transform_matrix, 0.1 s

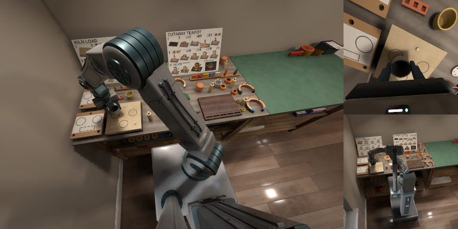R 410 406 933, -1 -1 -100, 50 -87 1, 51. Base. Camera -9 140 1493, 51 -9 -86, -17 -99 0
matrix: 0.866 0.500 -0.007 0.410 0.500 -0.866 -0.013 0.406 -0.013 0.007 -1.000 0.933; gripper: 0.051
base: 0.000 0.000 0.000

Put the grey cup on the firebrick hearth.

matrix: 0.864 0.504 -0.005 0.409 0.504 -0.864 -0.005 0.423 -0.007 0.002 -1.000 0.923; gripper: 0.046
